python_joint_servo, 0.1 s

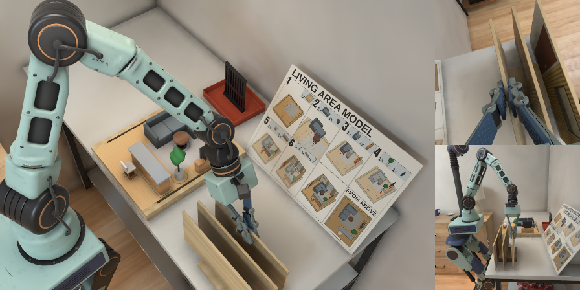R joints -15 23 -48 124 -20 29 84, 361 -301 138, -5 -48 -87, -100 10 0, 5. Torso joints 305. Base. Camera -66 -618 1143, 43 43 -79, 72 -70 1
arm.servo_j([-0.270, 0.408, -0.829, 2.172, -0.349, 0.512, 1.472])
arm.gripper.move(0.005)
torso.move(0.305)
base.move(0.000, 0.000, 0.000)

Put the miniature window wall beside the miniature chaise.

arm.servo_j([-0.273, 0.403, -0.832, 2.171, -0.351, 0.517, 1.472])
arm.gripper.move(0.000)
